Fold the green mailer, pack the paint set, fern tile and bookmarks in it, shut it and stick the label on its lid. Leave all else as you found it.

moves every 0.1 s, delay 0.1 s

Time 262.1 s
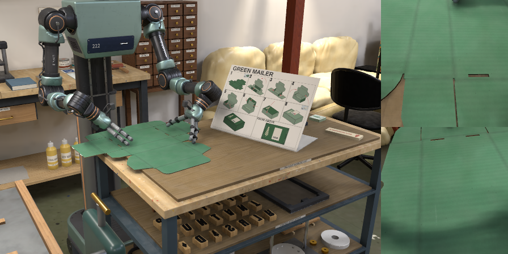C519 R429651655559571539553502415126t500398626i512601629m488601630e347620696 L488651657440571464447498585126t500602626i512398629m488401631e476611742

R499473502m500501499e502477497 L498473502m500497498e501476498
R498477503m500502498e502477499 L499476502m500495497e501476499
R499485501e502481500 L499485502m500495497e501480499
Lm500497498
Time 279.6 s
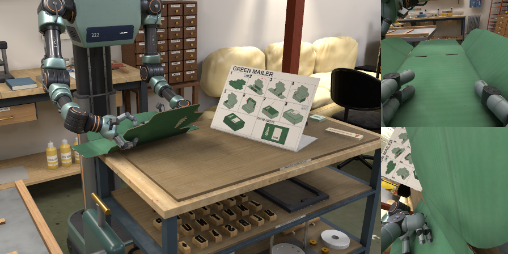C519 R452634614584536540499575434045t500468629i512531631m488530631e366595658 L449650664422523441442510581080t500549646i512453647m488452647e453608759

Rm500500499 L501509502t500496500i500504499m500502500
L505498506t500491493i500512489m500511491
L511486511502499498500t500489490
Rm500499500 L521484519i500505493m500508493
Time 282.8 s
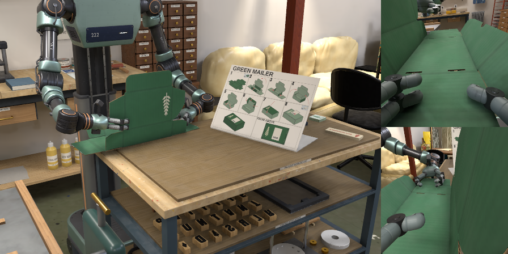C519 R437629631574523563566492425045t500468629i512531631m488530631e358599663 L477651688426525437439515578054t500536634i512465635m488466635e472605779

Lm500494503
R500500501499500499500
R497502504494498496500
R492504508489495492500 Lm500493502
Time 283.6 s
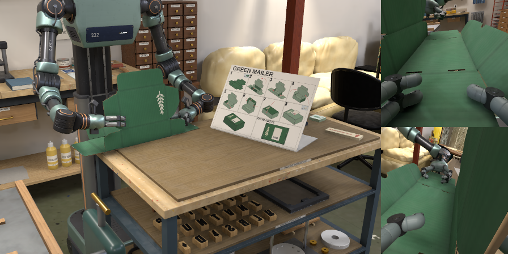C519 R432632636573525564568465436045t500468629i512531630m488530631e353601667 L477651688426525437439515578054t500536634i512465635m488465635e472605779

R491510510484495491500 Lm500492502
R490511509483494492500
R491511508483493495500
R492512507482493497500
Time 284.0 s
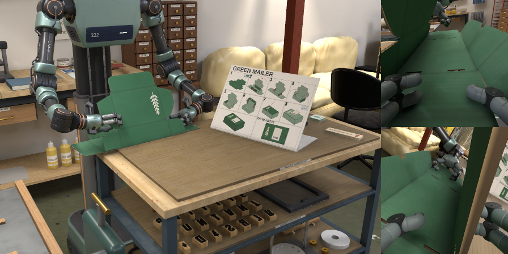C519 R427636641571531563567443453045t500468629i512530631m488530631e348602671 L477651688426525437439515578054t500536634i512465635m488465635e472605779

R492513506482493498500
R493512505483492499500 Lt500503500
R493512504482492500500i500498499
R495511503484492500500
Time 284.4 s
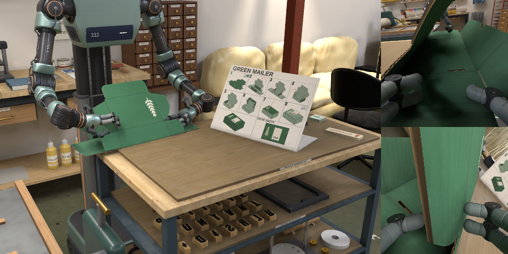C519 R424641643565545561569431477045t500468629i512530631m488530631e345603675 L477651688426525437439515578054t500536633i512465635m488465635e472605779

R496508501490495500500 Lm500492503
R499504500
Lt500504501m500491503
R501502500500500501500i500494499
hold
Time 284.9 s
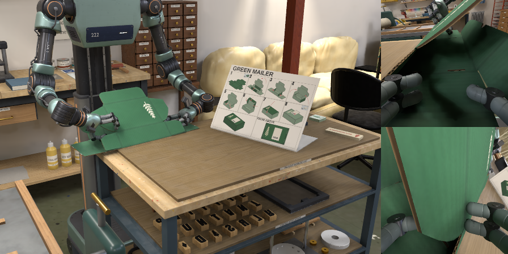C519 R422643644562552558569429490046t500468629i512533631m488531631e344604676 L477651688426525437439515578054t500536633i512465635m488465635e472605779

hold
Ri500493499
hold
Lm500490503
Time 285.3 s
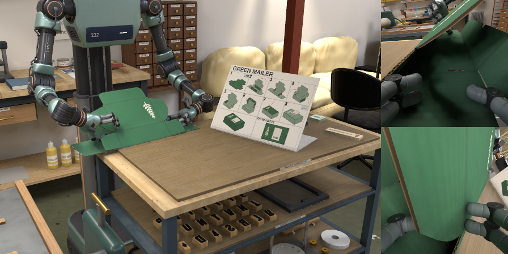C519 R422643644562553558570429490046t500468629i512533631m488531631e344604676 L477651688426525437439515578054t500536634i512465635m488465635e472605779

Ri500492498
hold
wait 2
R503497498508504500500i500492498
R506492497515507500500i500491498 Lm500489503
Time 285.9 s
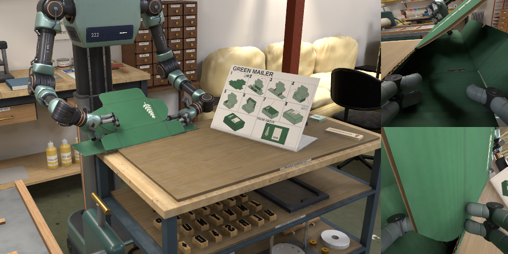C519 R422643644562552558570429489046t500468629i512532631m488531631e344604676 L477651688426525437439515578054t500536634i512465635m488465635e472606779

R508489495518508501500
R509489494518508501500i500495499
R510488492518508502500i500498500
R510488492518507503500i500500501
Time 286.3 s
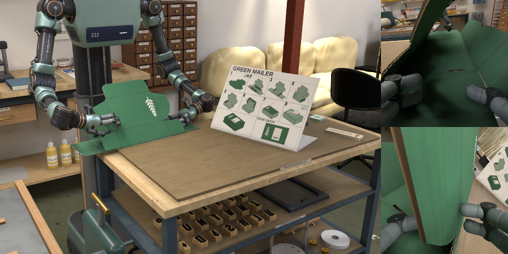C519 R425639642569538562568436464042t500468629i512525629m488530631e346603674 L477651688426525437439515578054t500536634i512465635m488465635e472606779

R511489491518507504500i500502501
R511490491518506506500i500503501
R511490490517505508500i500503500
R512490489516505509500i500503500 Lm500488503
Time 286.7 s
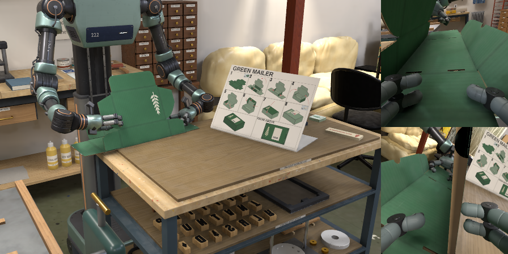C519 R429634639572527564568453443043t500468629i512527630m488530631e350602670 L477651688426525437439515578054t500536634i512465635m488465635e472605779

R512492488515505510500i500503500
R512493487515505511500 Lt500504500
R512494487515506511500i500502500
R512495488515507511500
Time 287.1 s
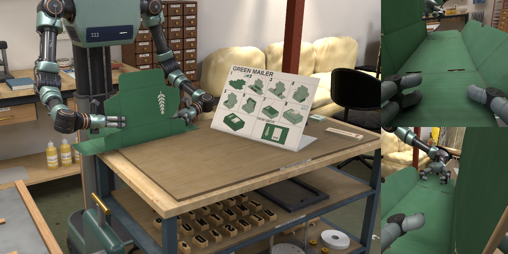C519 R434630634573524564568478430045t500468629i512530630m488530631e355600665 L477651688426525437439515578054t500536633i512465635m488465635e472605779

R511497489514507511500
R511497490514507512500
R512498490513508512500i500499500 Lm500487503
R512499490513508512500
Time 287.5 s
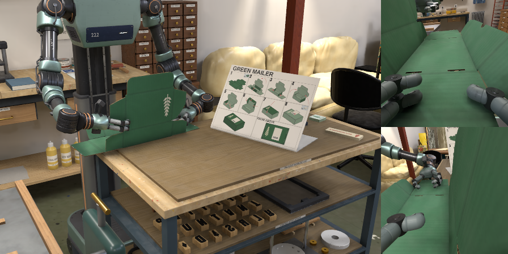C519 R438628630576523561562504422045t500468629i512531630m488530631e358599662 L477651688426525437439515578054t500536633i512465635m488465635e472605779

R511500490514508511500
R511500489514508511500
R512501489513508511500
R512502489512508511500
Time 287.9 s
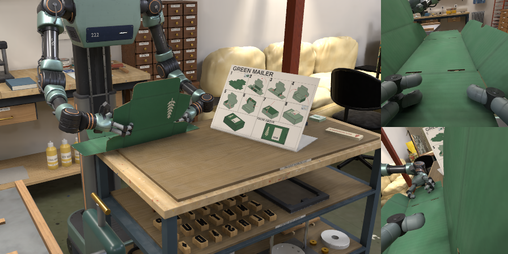C519 R443628625578524557550529419045t500468629i512530630m488530631e361597661 L477651688426525437439515578054t500536633i512465635m488465635e472605779

R508501493508506507500
R503501497
Lt500503501
Lm500486503
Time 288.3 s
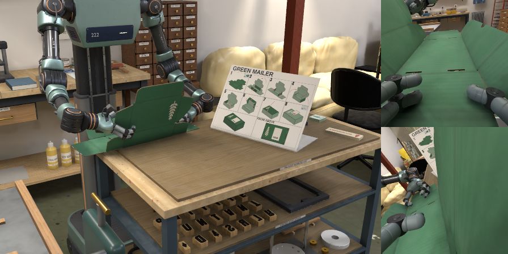C519 R445629623580526554542540419045t500468629i512530630m488530631e363597660 L477651688426525437439515578054t500536633i512465635m488465635e472606779

hold
hold
Lt500504501
R502501499
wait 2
R501501500
hold
R493501492502501502500t500496505i500508509m500508509
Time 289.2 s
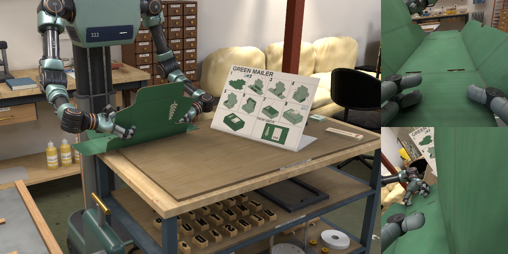C519 R445629623580526554542540419045t500468629i512530630m488530631e363597660 L477651688426525437439515578054t500536633i512465635m488465635e472605779

R480501478504502504500t500490513i500512515m500512515
R469502468504503505500t500480515i500517513m500518513 L498504498
R463502466503502505500t500480510i500518507m500518507 L495491495
R463502478498499504500 L487484487m500491502
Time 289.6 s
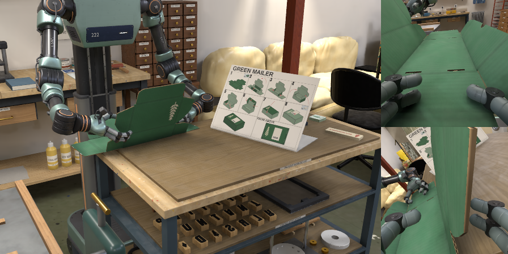C519 R438629616580527553538545419069t500457641i512544644m488544644e360594655 L477651688426525437439514578056t500536634i512465635m488461636e472606780

R465500494490495502500i500507501 L479485478t500501500m500504499
R465500508485492500500t500498499 L473492475t500498500m500510498
R469499515483491499500 L471496474m500511498
R474500516483491499500t500499500 L472498472t500498500m500507498
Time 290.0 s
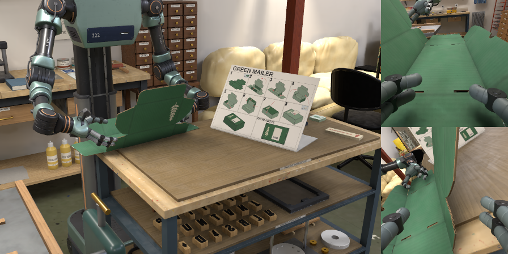C519 R424631610576535554541538417095t500444646i512556646m488555647e352592652 L470646680426526438439512578061t500539634i512465635m488457637e466607776

R476501515484491500500 L474498471
R477501515485491500500 L477502473
R475501517484491500500 L479509477
R472504519484495501500 L485515485
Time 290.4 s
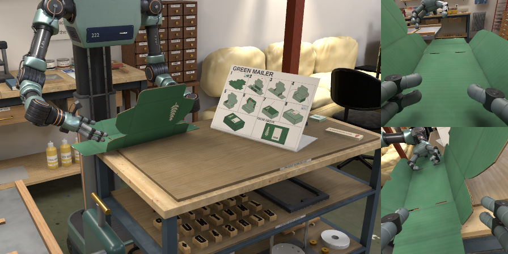C519 R413631617570548553552517416096t500443645i512556647m488556647e340594658 L459646668426525438439512578056t500537634i512465635m488464635e458608766

R469510523485500503500 L493519495
R469515525488506505500 L498517501
R474518524492512506500 L500512503m500500501
R478520521496516506500
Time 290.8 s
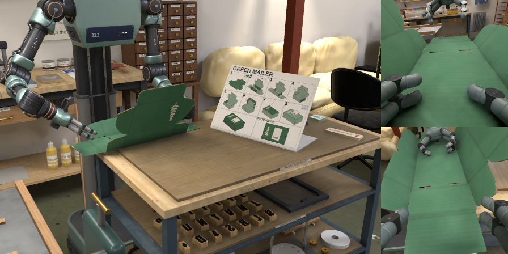C519 R400635625567561542553501415096t500443645i512556647m488556647e319592668 L455651663426524437439514578055t500537634i512465635m488465634e456608761

R480521519497517506500
R485516514498513505500
R493507507499507503500 Lm500500502
hold
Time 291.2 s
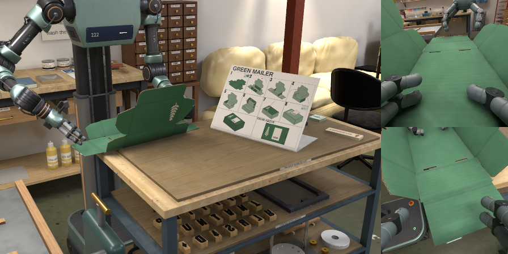C519 R391643633568569524533500406096t500443645i512556647m488556647e302583677 L455651663426525437439514578055t500536634i512465635m488464634e457608760

Lt500501500
Lm500500502
Lt500501500
R501500499
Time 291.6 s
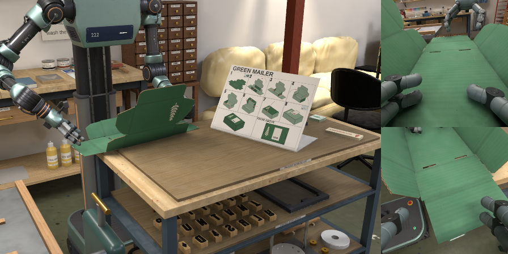C519 R391644633568570522531500405096t500443645i512556647m488556647e301582678 L455651663426525437439514578055t500536634i512465635m488465635e457608760

hold
Lm500499502
hold
Lm500499503
hold
R501500501 Lt500501501
R501505509500502500500 Lm500498502
R501509518500504500500
R507508520
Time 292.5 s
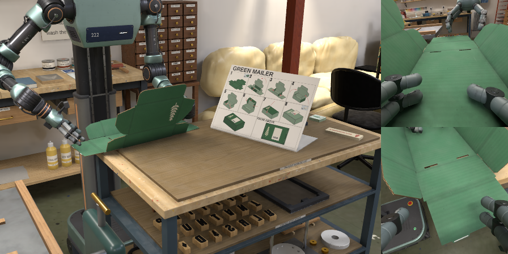C519 R391645636569570521530500404096t500443645i512556647m488556647e300582679 L455651663426525437439515578055t500537635i512465635m488465635e456608761

R515503516 Lt500501500
R520500513 Lm500498502
R521500510 Lm500498502
R523500496500497500500
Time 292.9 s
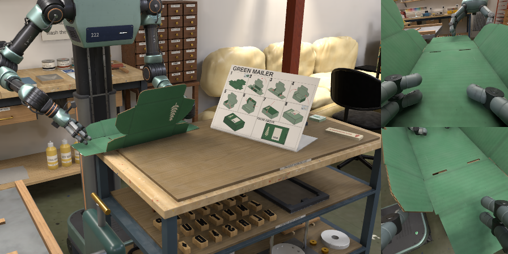C519 R396646643569570520528499404096t500443645i512556647m488556647e302586685 L455651663426525437439515578054t500536634i512465635m488465635e457608760

R527500481500494500500
R529501474500493500500 Lt500502500
R530501475500493501500
R530501487500492501500
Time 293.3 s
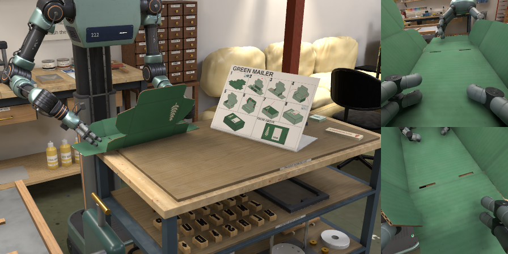C519 R407647637568569525535499406097t500442645i512556647m488556647e316596684 L455651663426525437438515577054t500536634i512465635m488465635e456608761

R530501500500491500500t500502500 Lm500497502
R528502507500491500500
R528502509500491500500
R527502514500492500500
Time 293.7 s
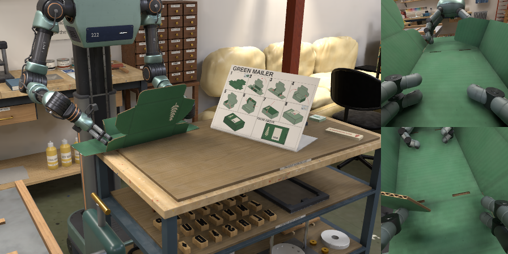C519 R418647637564569534547499412096t500443645i512556647m488556647e334603681 L455651663426525437438515577055t500536634i512465635m488465635e456608761

R526502519500493500500t500502501 Lm500496502
R525502522500493501500
R521501520500493501500 Lt500502501
R503499502t500499500
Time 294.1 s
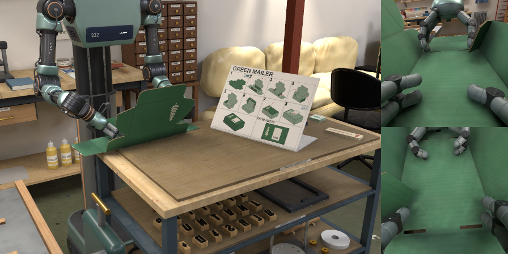C519 R429648645559570541557500418094t500445646i512556647m488556647e347607685 L455651663426525437439515578055t500536634i512465635m488465635e456608761

R484498483
R472498472
R470497471500499500500t500498499
R469498469500494500500
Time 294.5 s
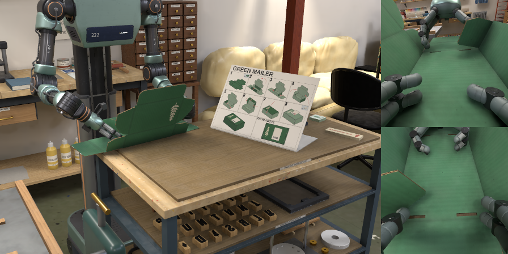C519 R422647639558570542559500419095t500444646i512556647m488556647e345605681 L455651663426525437439514578055t500536634i512465635m488465635e456608760

R468499467500489500500t500499500 Lm500495502
R468500466500486500500 L500511503502500500500
R470500466500486500500
R484500468500488500500
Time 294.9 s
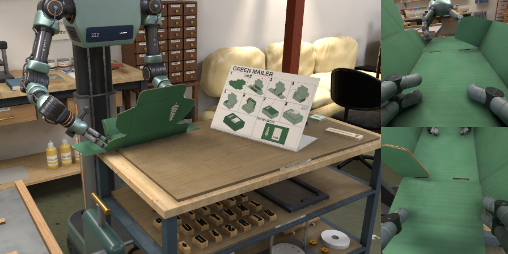C519 R408646625551570551571499430096t500443646i512556647m488556647e341600667 L455651663426525437439515578054t500536634i512465635m488465635e456608761

R502500473500490500500 Lt500503500
R512500475500490501500
R513500478500491501500
R508500485499494501500
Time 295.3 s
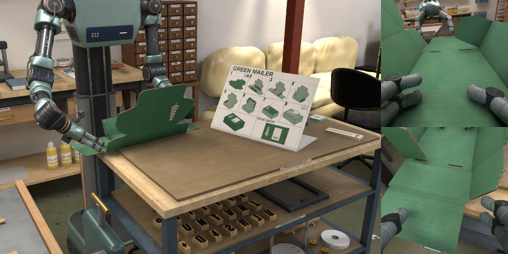C519 R408646614543569558581499441096t500443646i512556647m488556647e352593654 L455651663426525437439515578055t500536634i512465635m488465635e456608761

hold
L499511503
R500500500500500500500
Lm500494503
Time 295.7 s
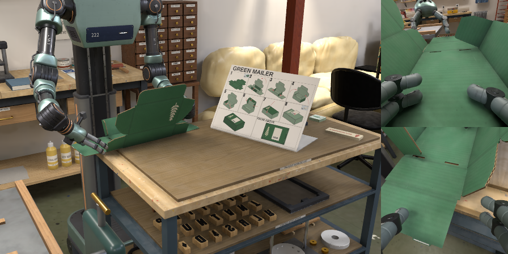C519 R409646612540570559583499444096t500443646i512556647m488556647e358590650 L455651663426525437439515578055t500537634i512465635m488465635e456608761

hold
R502500501
R509500505
R516500510
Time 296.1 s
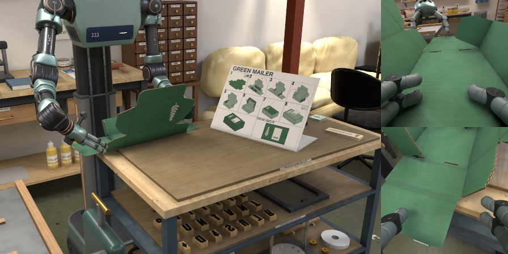C519 R410646612540570559583499444096t500443646i512556647m488556647e358590649 L455651663426525437439515577055t500537634i512465635m488465635e456608761

R519500513
R517500515 Lt500502501m500493503
R506500522500503500500
R494500529500506500500
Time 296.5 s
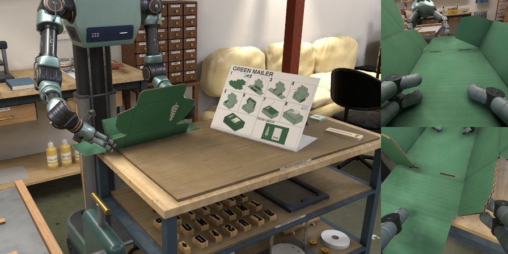C519 R417646618541570559583499444096t500443646i512556647m488556647e360593653 L455651663426525437439515577055t500537634i512465635m488465635e456608761

R485501533500507500500
R487500533501507500500
R498501531501508500500i500497501
R511501526501509499500i500496501 Lm500493502
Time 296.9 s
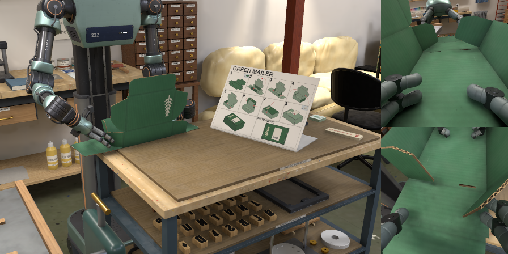C519 R412646631546570554576500435098t500443646i512559646m488556647e347600666 L455651663426525437439515578055t500536634i512465635m488465635e456608761

R518502524501509499500i500495501
R520502523500509500500 Lt500503501
R523502519500508500500i500496500
R527502516500507500500
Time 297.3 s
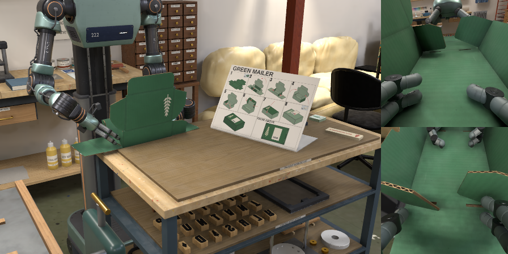C519 R419647642553570547567499426096t500443646i512555647m488556647e343604678 L455651663426525437439515578054t500536634i512465635m488464635e456608761

R530502514501507500500i500499500
R529502513501507500500t500501500
R519502508i500501500 Lt500504500
R508501503500502500500i500502500
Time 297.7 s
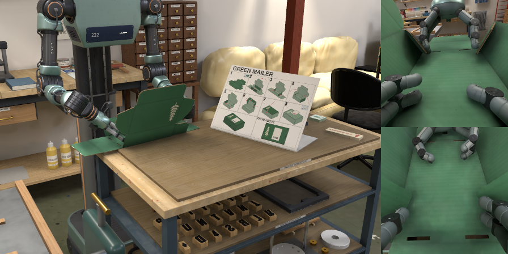C519 R430647647558570543559500420094t500443646i512553647m488555647e350607686 L455651663426525437439515578054t500536634i512465635m488464635e456608761

Ri500502500
Ri500502500
Rm500501500 Lt500504501m500493503
hold
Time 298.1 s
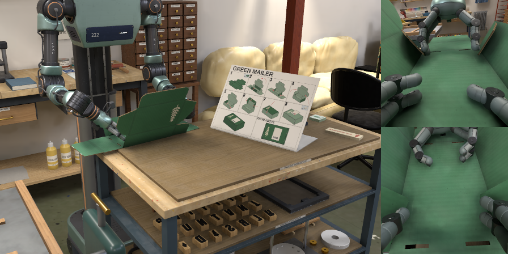C519 R431648648558570542559500419094t500444646i512555647m488555647e351607688 L455651663426525437439515578055t500536634i512465635m488465635e456608761

Rt500499500i500502500
hold
Rt500498500
R498500497t500498499 Lm500492503
R484498487
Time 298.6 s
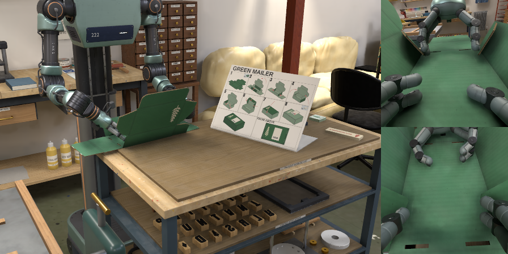C519 R431648648558570542559500419095t500444646i512555647m488556647e351607687 L455651663426525437439515578055t500536634i512465635m488465635e456608761

R468497476i500502499
R459496470
R461495471
R476496481t500501501i500499500
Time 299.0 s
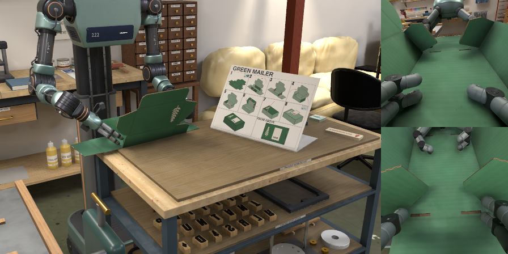C519 R420646640558570542559500419097t500442645i512557646m488556647e341604680 L455651663426525437438515577055t500536634i512465635m488465635e456608761

R493499493
Lt500504501m500492502
hold
hold
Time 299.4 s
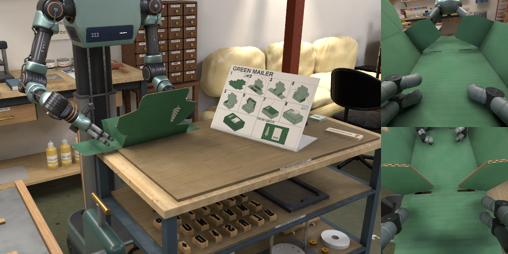C519 R413645635558569542559500419096t500443646i512556646m488556647e335602676 L455651663426525437439515577055t500536634i512465635m488465635e456608761

hold
R500501500
hold
hold
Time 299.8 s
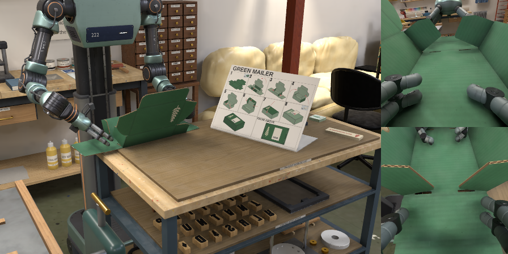C519 R413646635558570542559500419096t500443646i512556646m488556647e335602676 L455651663426525437439515578055t500536634i512465635m488465635e456608761

hold
R500498499 L500509503m500491502
R500492499e500491500 L500503503e501491499
R501483499e500482500 L500493502t500505500e501482499
R501476500e500477500 L500482502e501477499
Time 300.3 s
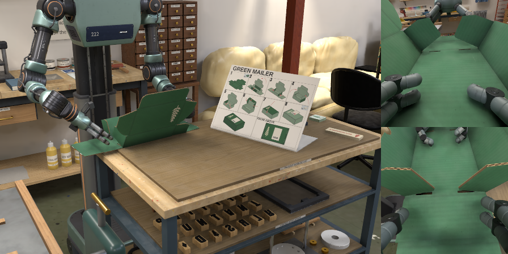C519 R413643635558570542559500419096t500443646i512556646m488556647e335601676 L455651664426526437439513578058t500538635i512465635m488460637e456607761

R500473502e499477500 L500473502t500500499m500503500e499478501
R499473503e499477500 L499473503t500497500m500507499e499478501
R499477503e501478500 L499477502t500496500m500507498e501478499
R500485501e503479501 L500484501e503478497
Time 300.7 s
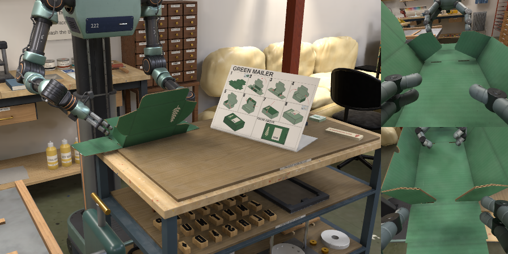C519 R413633635558570542559500419096t500443646i512556646m488556647e334591676 L455641664426526438439513578059t500539634i512465635m488461637e456598761

R500494500 Lm500502499
hold
L500500501
hold
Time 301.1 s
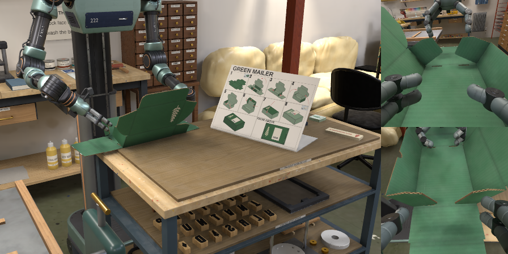C519 R414630635558570542559500419096t500443646i512556646m488556647e335586676 L455638663426526438439513578055t500537634i512465635m488464635e457592760

hold
R510492510498500501500 L515499514505499496500t500502503i500494507m500495507
R522487518496500502500 L532500526511498493500t500514511i500490510m500491510
R534491526495500503500 L541500533513498491500t500518510i500484509m500485509
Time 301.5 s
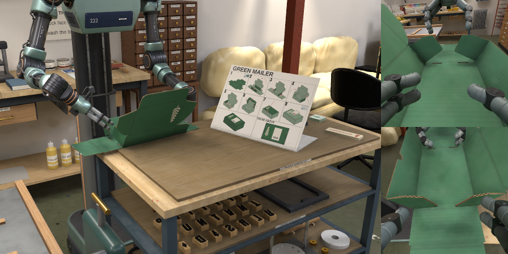C519 R416628637558571541559499419096t500443646i512556646m488556647e336587677 L459638667428532438438511578061t500538636i512461640m488460639e457593762

R539500531495500503500 L541500533513498491500i500487505m500488505
R541505532495500503500 L540501531513498491500i500491502m500490502
R539508530495500504500 L538501531513498491500t500504501m500495501
R533517525495500503500 L534501533512496491500t500502500i500498500
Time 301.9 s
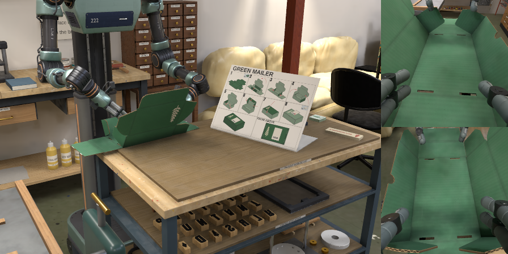C519 R432629649554576536559496419096t500443646i512556646m488556647e351592690 L476639680435552444437504578093t500555645i512445647m488445646e466592773

R527530521496500502500 L528502536512493492500
R517541515 L514505537509489494500
R510545509 L500506539506486496500
R503538504 L491507539504484497500
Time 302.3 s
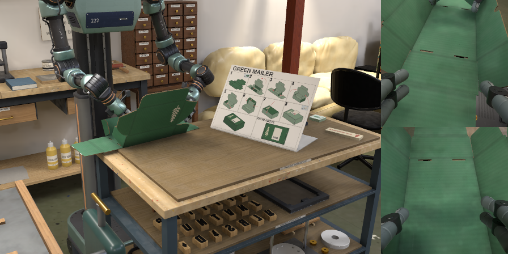C519 R442643656552579533559494420096t500443646i512556646m488556647e365592702 L486642695447566446428499570096t500557645i512444647m488444647e471589787

R499527501 L490506535503484497500
R498514499 L493503522501490498500
hold
hold
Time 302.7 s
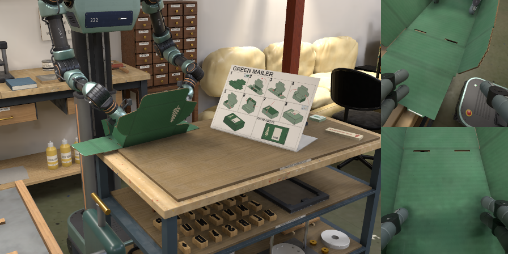C519 R443649657553578533559494420097t500442645i512556646m488556646e366592700 L483643708460569440417500556096t500557645i512444647m488444647e467583807

hold
hold
Rt500503501
L499500498
